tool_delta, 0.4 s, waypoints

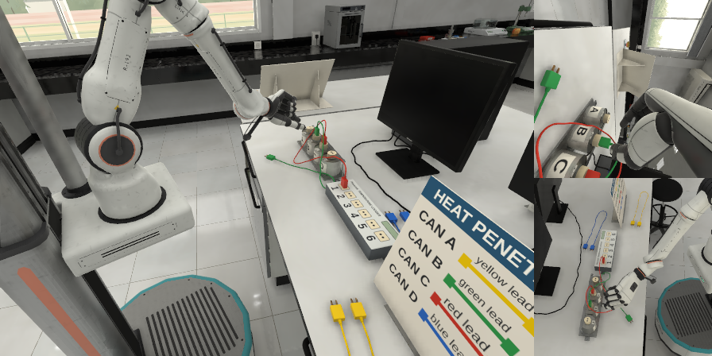R 107 434 1031, 83 52 19, -18 -7 98, 24, tips 22 35 177, 22 98 178, 9 62 106, -14 57 94, -31 56 85. Camera 590, -2 56 83, 100 4 0

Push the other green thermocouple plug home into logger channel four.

R530497478502545529501t500500500i500500500m500500500r500500500l500500500
